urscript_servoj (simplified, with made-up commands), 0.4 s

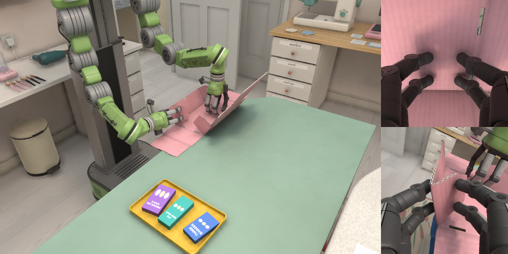R joints 18 -5 40 59 132 -138 29, 478 -84 846, 1 98 -20, 92 7 39, 26, tips 18 -20 147, 18 22 146, -18 20 147, -18 -20 147. L joints -13 15 49 46 56 -142 -21, 578 78 818, 0 -1 -100, -1 100 -1, 30, tips 19 23 146, 18 -23 147, -18 -23 147, -18 23 146. Torso joints 614. Base. Camera 1199 -888 1517, -51 64 -57, 79 61 -3
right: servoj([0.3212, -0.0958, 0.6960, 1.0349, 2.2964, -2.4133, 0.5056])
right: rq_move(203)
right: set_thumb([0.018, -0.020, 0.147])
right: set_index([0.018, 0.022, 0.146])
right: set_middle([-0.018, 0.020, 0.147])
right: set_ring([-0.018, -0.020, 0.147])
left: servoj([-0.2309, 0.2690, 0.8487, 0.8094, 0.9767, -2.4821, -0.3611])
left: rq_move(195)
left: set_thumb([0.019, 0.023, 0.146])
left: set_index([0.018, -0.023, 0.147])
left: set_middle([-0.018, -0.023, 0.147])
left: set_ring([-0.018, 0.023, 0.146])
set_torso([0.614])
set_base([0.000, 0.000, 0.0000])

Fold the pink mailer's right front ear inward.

right: servoj([0.2822, -0.1185, 0.7104, 1.0475, 2.2398, -2.3403, 0.5792])
right: rq_move(250)
right: set_thumb([0.018, -0.009, 0.143])
right: set_index([0.018, 0.008, 0.142])
right: set_middle([-0.018, 0.007, 0.142])
right: set_ring([-0.018, -0.008, 0.142])
left: servoj([-0.2307, 0.2722, 0.8275, 0.8125, 0.9622, -2.4654, -0.3753])
left: rq_move(193)
left: set_index([0.018, -0.024, 0.148])
left: set_ring([-0.018, 0.025, 0.148])
